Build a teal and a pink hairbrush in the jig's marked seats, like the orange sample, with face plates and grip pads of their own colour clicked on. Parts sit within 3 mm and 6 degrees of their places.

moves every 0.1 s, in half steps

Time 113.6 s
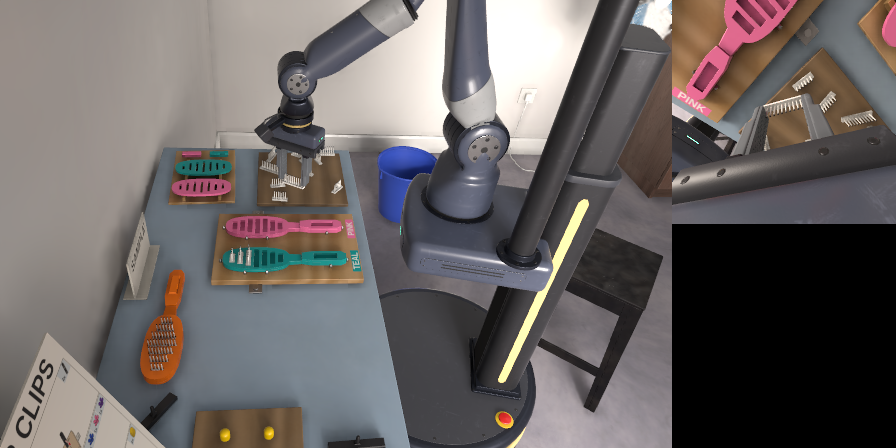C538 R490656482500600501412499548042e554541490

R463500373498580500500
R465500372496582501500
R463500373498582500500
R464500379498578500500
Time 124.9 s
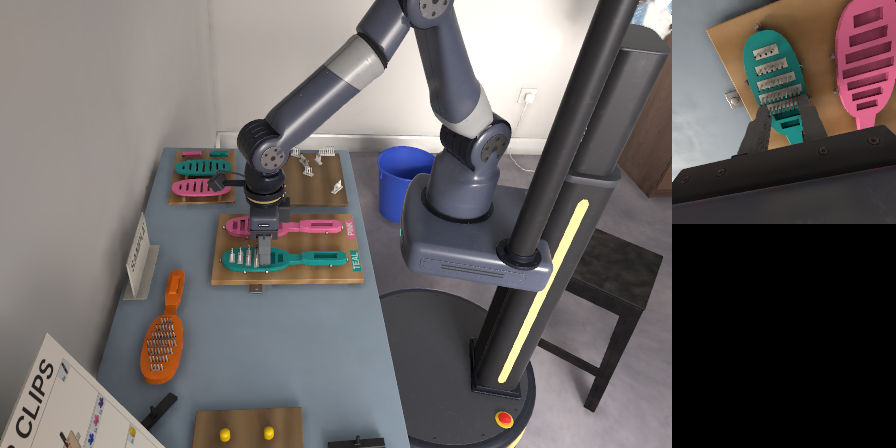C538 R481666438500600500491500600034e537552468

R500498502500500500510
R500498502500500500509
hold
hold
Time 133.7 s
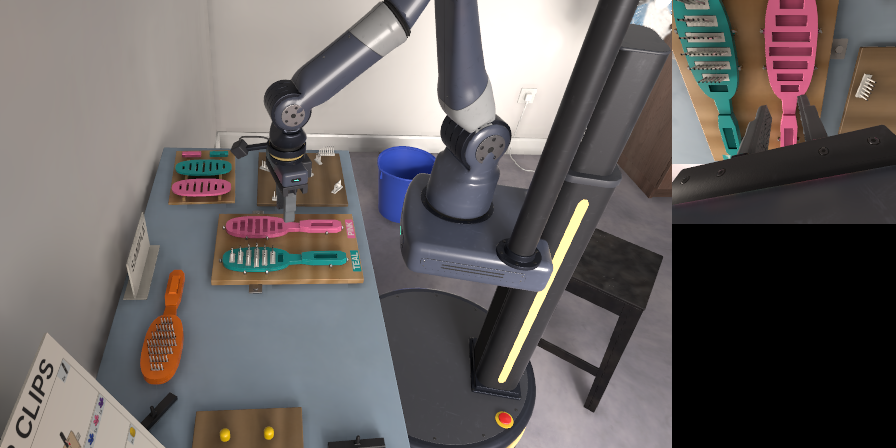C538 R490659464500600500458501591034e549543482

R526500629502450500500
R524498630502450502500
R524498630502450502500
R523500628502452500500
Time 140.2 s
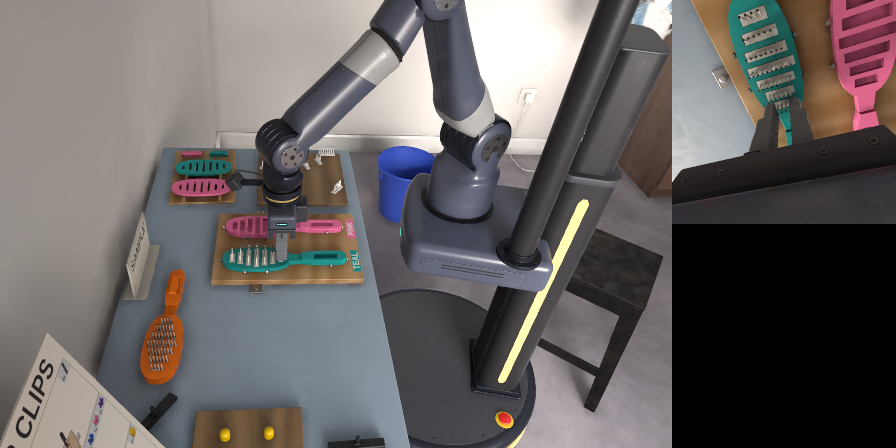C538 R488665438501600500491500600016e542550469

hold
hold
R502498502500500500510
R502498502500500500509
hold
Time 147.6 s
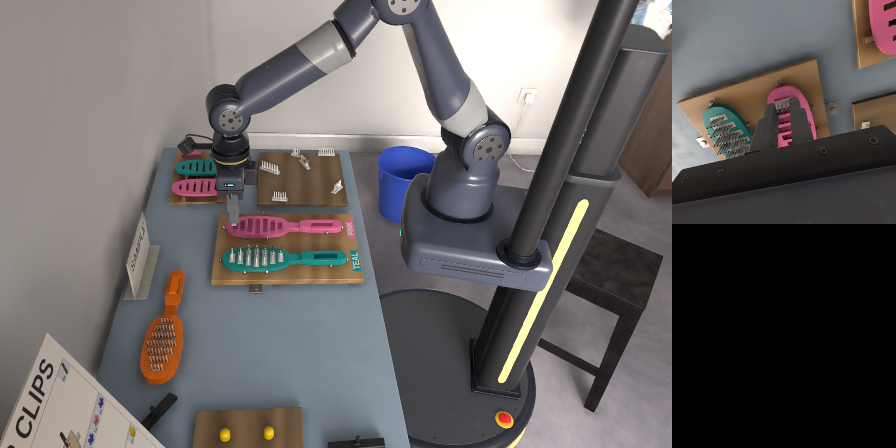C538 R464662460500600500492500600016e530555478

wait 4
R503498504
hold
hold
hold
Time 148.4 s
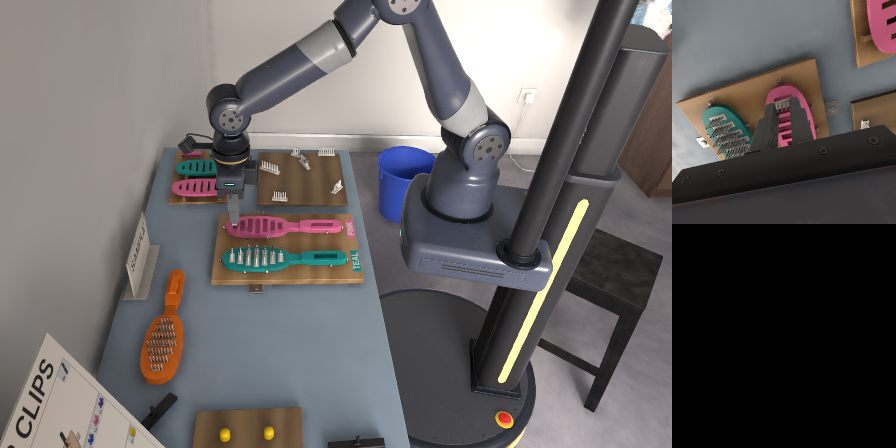C538 R464662460500600500492500600016e530555478

R502504500
R502510500
R502514502
R500514502
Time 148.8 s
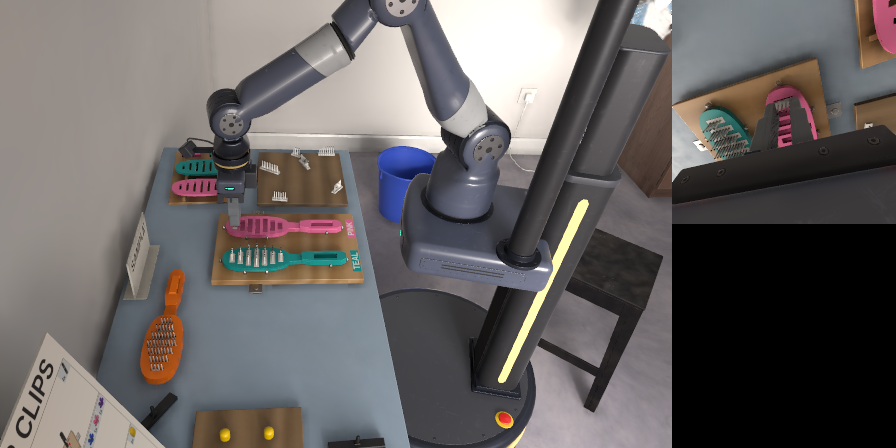C538 R464665460500600500492500600016e529555478

R500508502
hold
hold
R502500502500498500510
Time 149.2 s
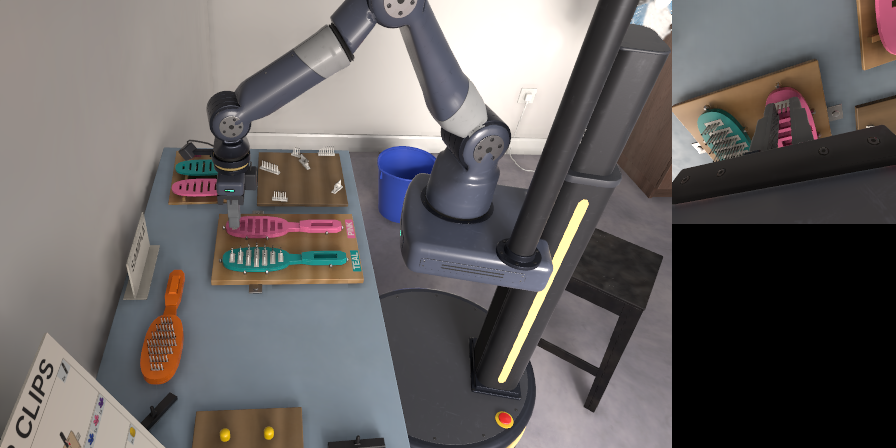C538 R464665460500600500492500600016e528556478

R502500502500498500509
R502498502500500500500
hold
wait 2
R500474502500500500509
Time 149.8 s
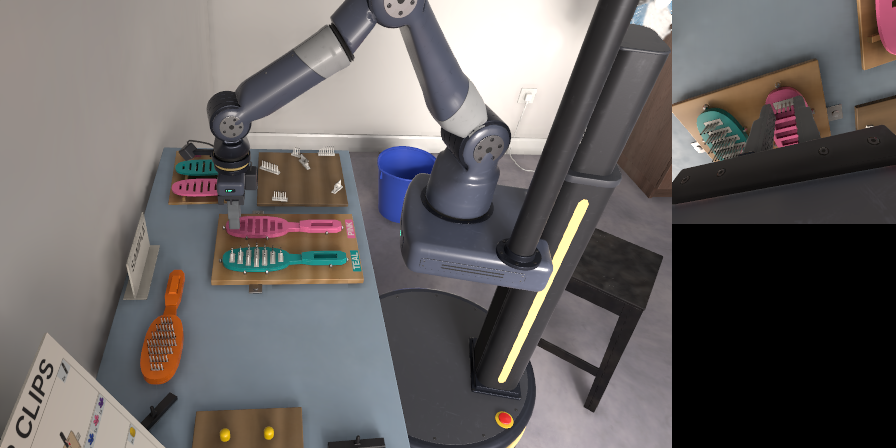C538 R464666460501600500492500600025e528556478

R505452503500502500500
R526462519500510502500
R551486541500518500500
R578498562500528500500
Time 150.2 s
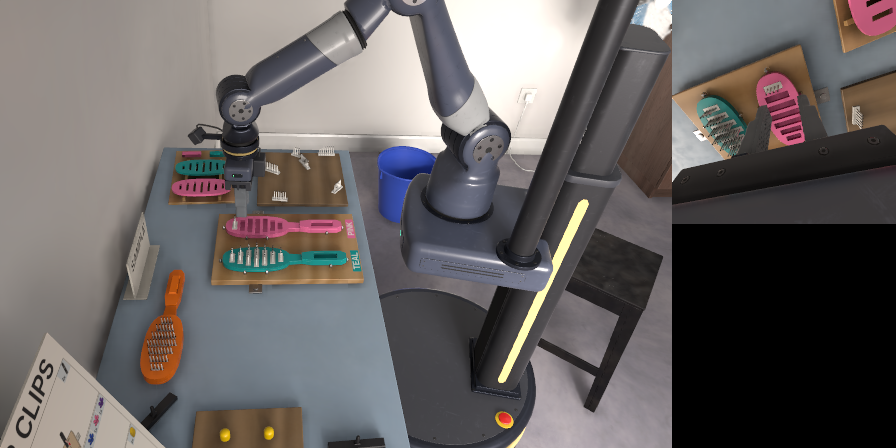C538 R469659464500600500499500600034e535551481

R597498577500536500500
R606498583500538500500
R608498583500538500500
R606498581500538500500
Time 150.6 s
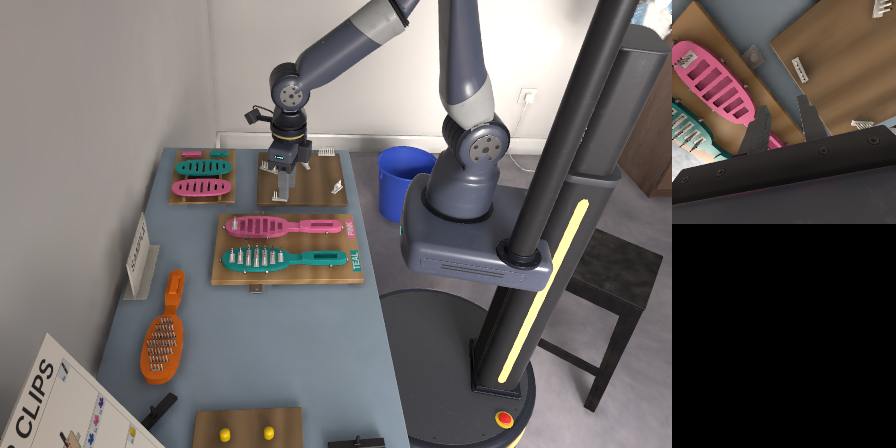C538 R491659481500600500526500596034e551542489

R603498579500538498500
R594500573500534498500
R582504563502530500500
R558514544502520500500
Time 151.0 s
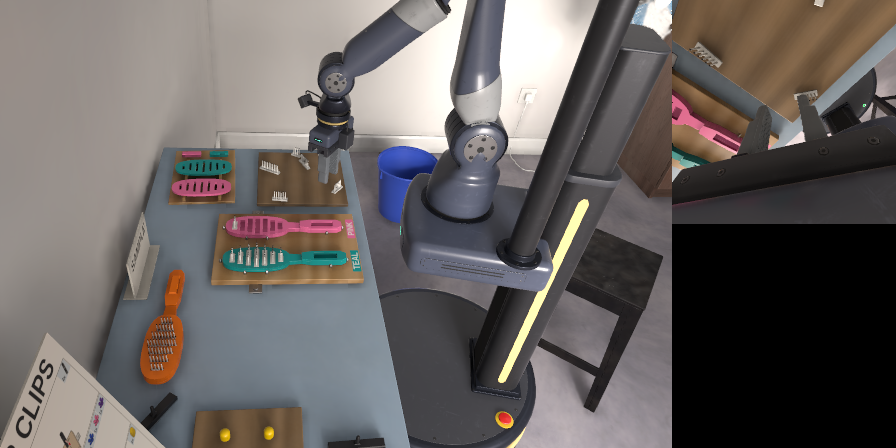C538 R512659497500600499550501586034e567537494

R532522526502512498500
R513516512
R503506504
hold
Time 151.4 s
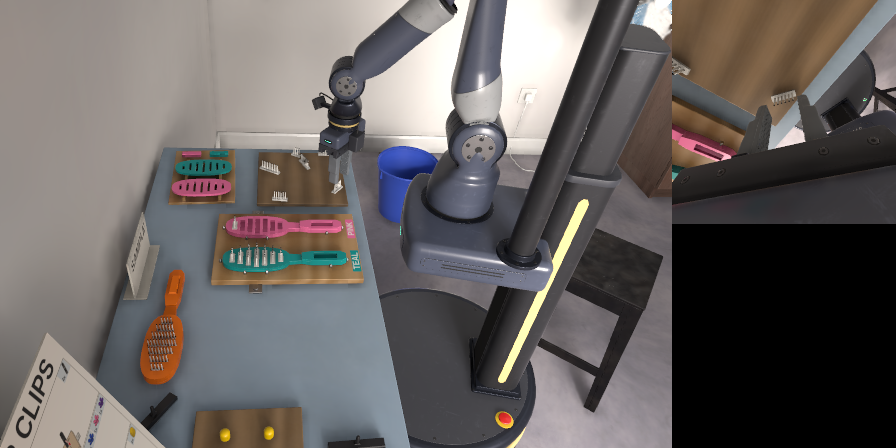C538 R516663500501600500555500583034e567537495

hold
hold
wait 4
R500510500
R500520500
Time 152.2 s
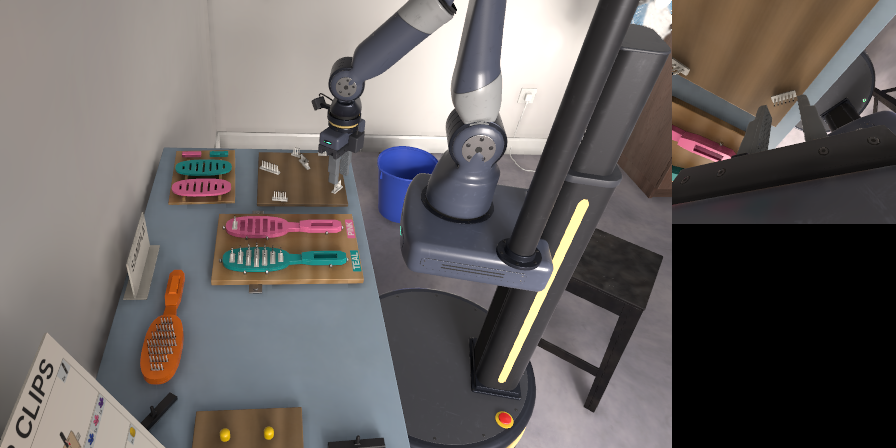C538 R516664500501600500555499584034e566538495

R500524502
R500522502
R500514500
hold
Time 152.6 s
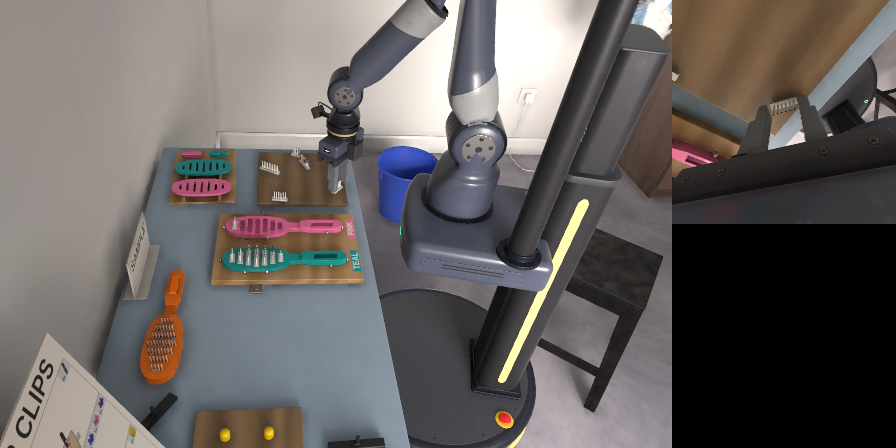C538 R516668500501600500555499584034e561539495

hold
hold
R502498502500500502466
hold
hold
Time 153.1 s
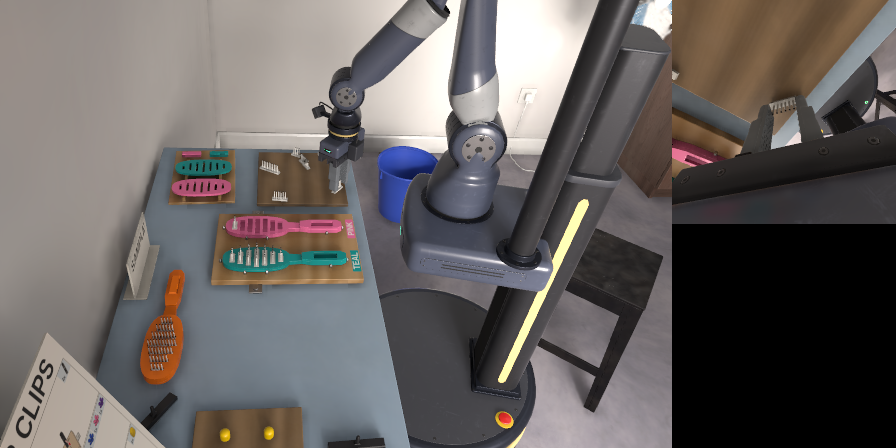C538 R516668500500600500555500584026e561539495

hold
hold
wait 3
R498474500
R496448499
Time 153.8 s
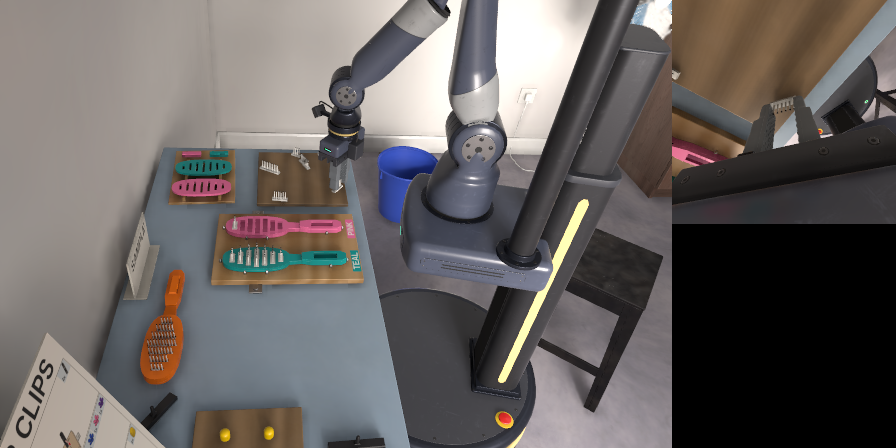C538 R516667500500600500555500584025e564538495

R486444489500494500500
R471458475500488498500
R442474452500478498500
R417488433498468500500
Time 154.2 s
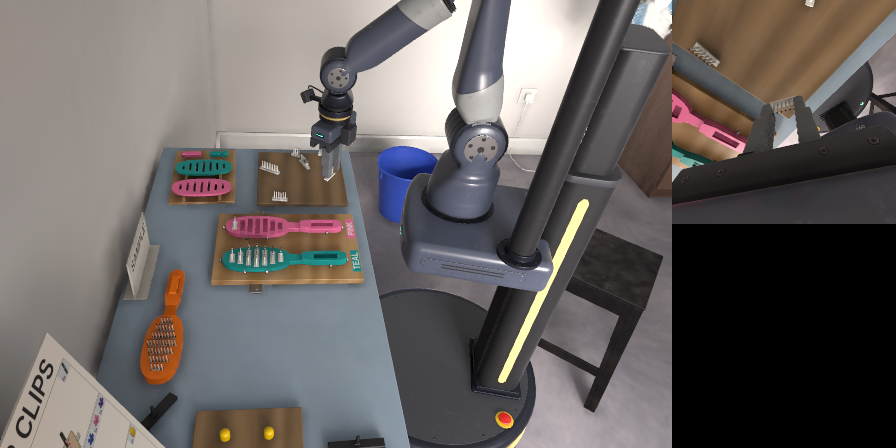C538 R511657496501600501549499587025e567537493

R405496423498462500500
R405500421498460500500
R402502419498460500500
R405502421498460502500
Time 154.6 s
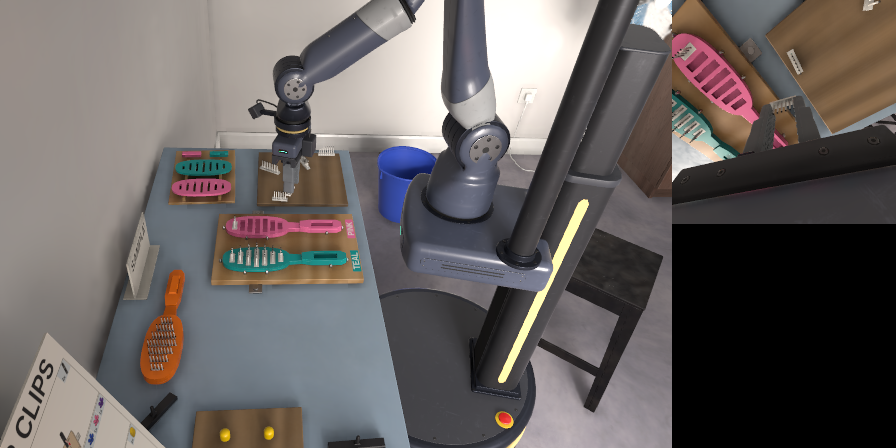C538 R488656477501600500519499598025e550542487

R410502424498464502500
R419502432500468500500
R439510449500474500500
R459520467498482502500
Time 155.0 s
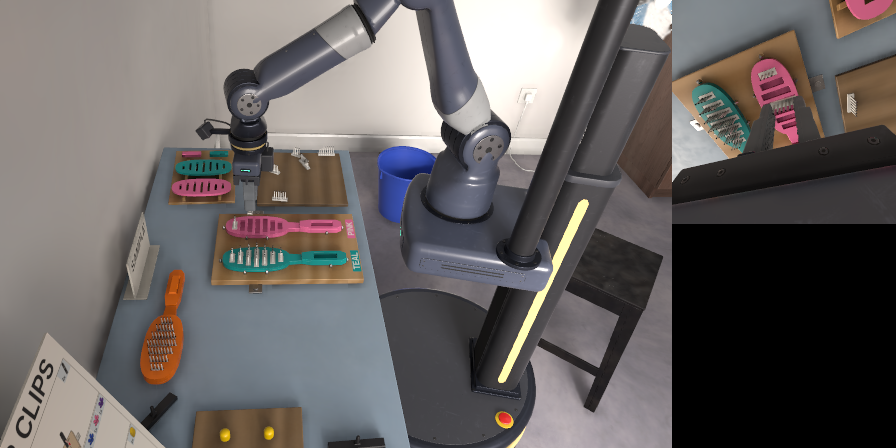C538 R470657462501600501495499600025e536550480

R481526485498492502500
R495528497
hold
R502504502
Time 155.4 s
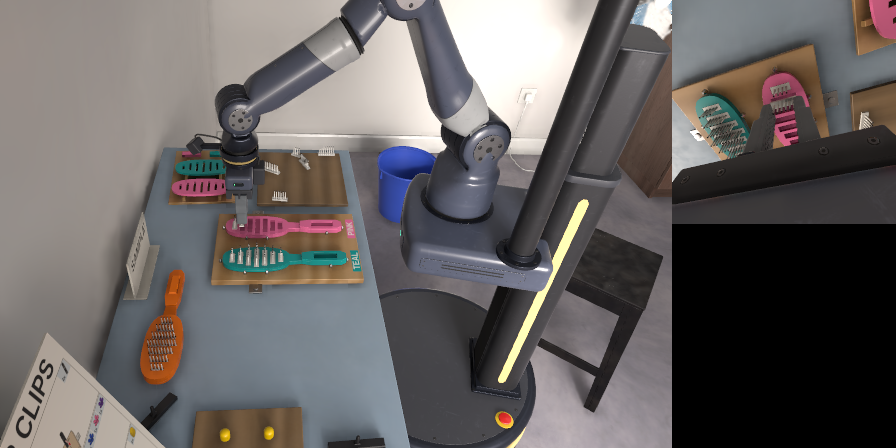C538 R468662460500600500492500600025e532553478

hold
hold
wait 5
R502504502
R503510504
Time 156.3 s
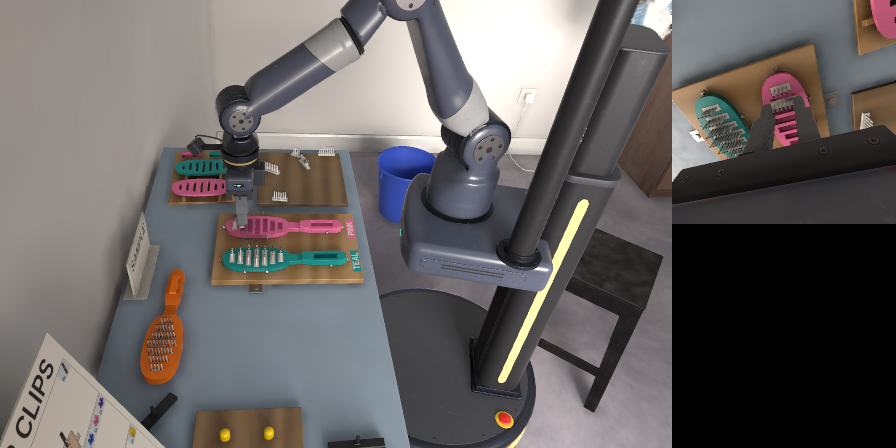C538 R468663460500600500492500600025e532553478

R503514504
R500514502
hold
hold
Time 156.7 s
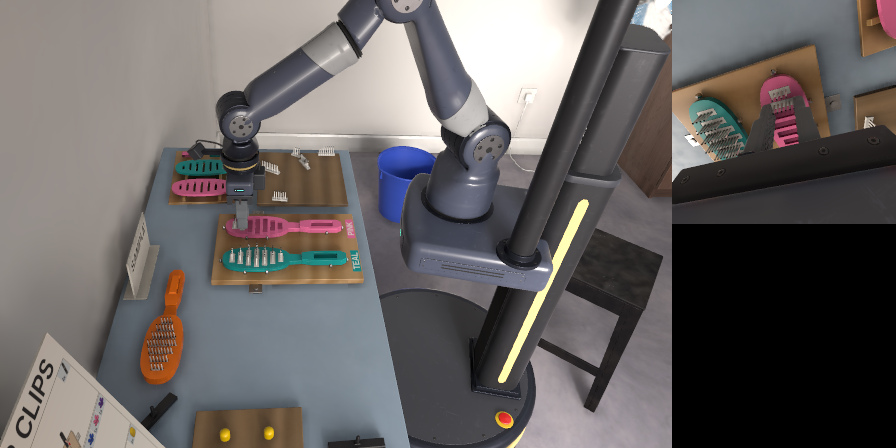C538 R468665461500600500492500600025e531554478

hold
R502500502500500500510
R502500502500500500509
hold
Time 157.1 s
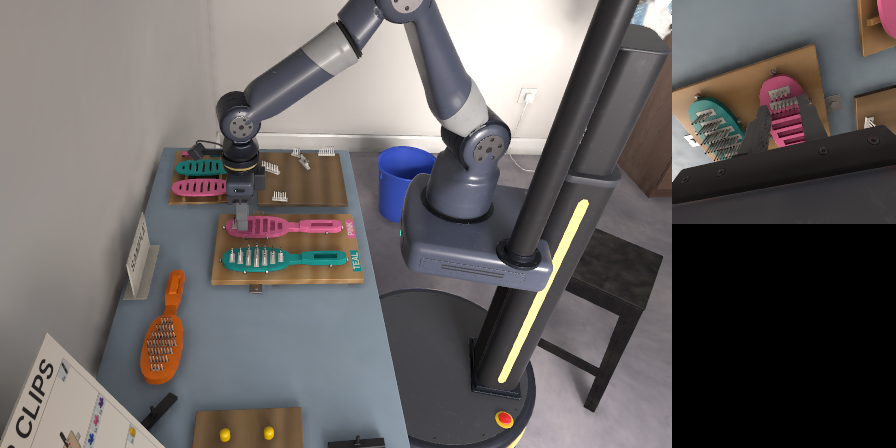C538 R468666461500600500492500600034e531554478

hold
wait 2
R500472500500500500509
R503452504500498500500
R511462524500494500500
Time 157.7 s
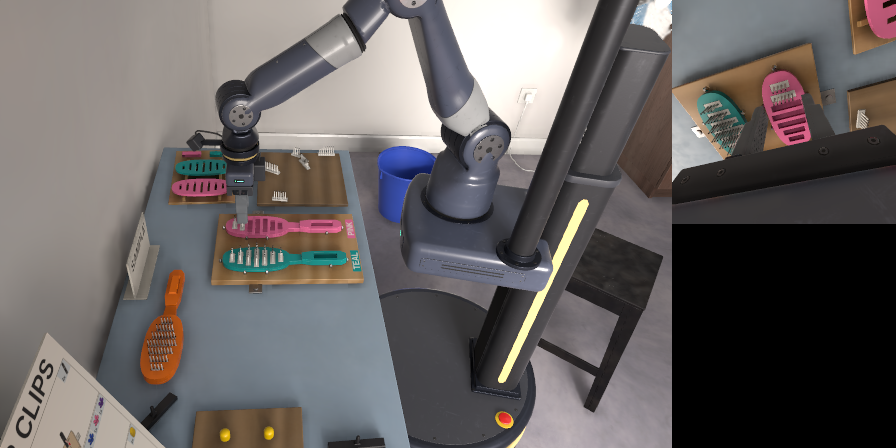C538 R468659461500600500490500600043e533552479

R522488551500490500500
R536498579500486500500
R544498597500482500500
R550498608500478500500
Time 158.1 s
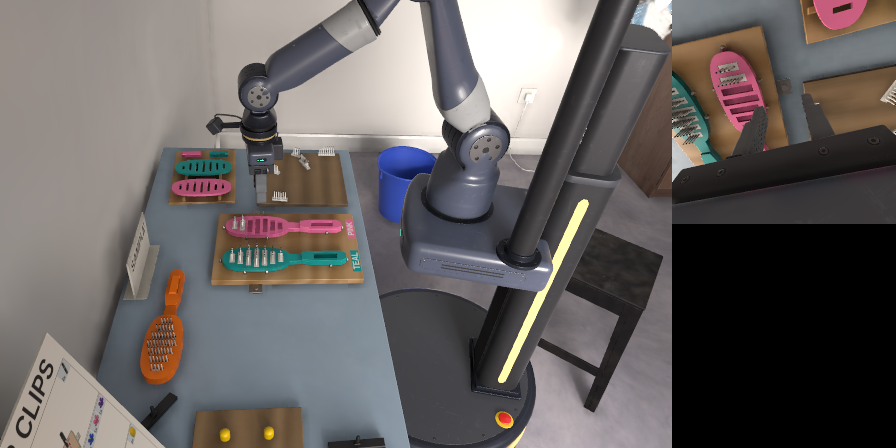C538 R476659479500600500479500598043e539547486

R550498610500478500500
R550498610500478500500
R548500611502478500500
R548500609502478500500
